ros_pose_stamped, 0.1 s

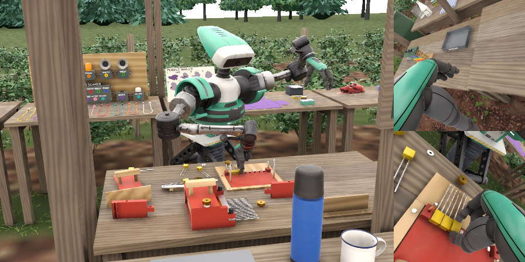R 387 -261 869, 1 1 -100, -80 60 0, 8, tips 15 30 124, 16 61 125, 6 45 62, -10 42 56, -22 42 51. L 441 232 1153, 0 0 -100, -100 0 0, 96, tips 15 12 123, 21 -106 124, 4 -106 125, -13 -107 122, -28 -104 102. Base. Camera 1408 -1510 1505, -69 67 -28, 71 71 -3
right_pose: {position: {x: 0.3869, y: -0.2613, z: 0.8694}, orientation: {x: -0.447, y: 0.894, z: 0.002, w: 0.005}}
right_gripper: {position: 0.0083}
right_thumb: {thumb_x: 0.0152, thumb_y: 0.0299, thumb_z: 0.1240}
right_index: {index_x: 0.0157, index_y: 0.0611, index_z: 0.1249}
right_middle: {middle_x: 0.0062, middle_y: 0.0455, middle_z: 0.0623}
right_ring: {ring_x: -0.0100, ring_y: 0.0425, ring_z: 0.0561}
right_little: {little_x: -0.0219, little_y: 0.0419, little_z: 0.0511}
left_pose: {position: {x: 0.4408, y: 0.2315, z: 1.1528}, orientation: {x: 0.707, y: -0.707, z: 0.000, w: 0.001}}
left_gripper: {position: 0.0960}
left_thumb: {thumb_x: 0.0151, thumb_y: 0.0120, thumb_z: 0.1231}
left_index: {index_x: 0.0211, index_y: -0.1057, index_z: 0.1242}
left_middle: {middle_x: 0.0040, middle_y: -0.1062, middle_z: 0.1253}
left_ring: {ring_x: -0.0125, ring_y: -0.1069, ring_z: 0.1215}
left_little: {little_x: -0.0281, little_y: -0.1044, little_z: 0.1022}
base: {forward: 0.0000, left: 0.0000, turn_left: 0.000}

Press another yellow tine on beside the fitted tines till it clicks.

right_pose: {position: {x: 0.3868, y: -0.2612, z: 0.8698}, orientation: {x: -0.447, y: 0.894, z: 0.002, w: 0.005}}
right_gripper: {position: 0.0000}
right_thumb: {thumb_x: 0.0172, thumb_y: 0.0495, thumb_z: 0.1170}
right_index: {index_x: 0.0187, index_y: 0.0432, index_z: 0.1181}
right_middle: {middle_x: 0.0061, middle_y: 0.0455, middle_z: 0.0622}
right_ring: {ring_x: -0.0105, ring_y: 0.0420, ring_z: 0.0566}
right_little: {little_x: -0.0215, little_y: 0.0419, little_z: 0.0513}
left_pose: {position: {x: 0.4407, y: 0.2314, z: 1.1529}, orientation: {x: 0.707, y: -0.707, z: 0.000, w: 0.000}}
base: {forward: 0.0001, left: 0.0001, turn_left: 0.000}
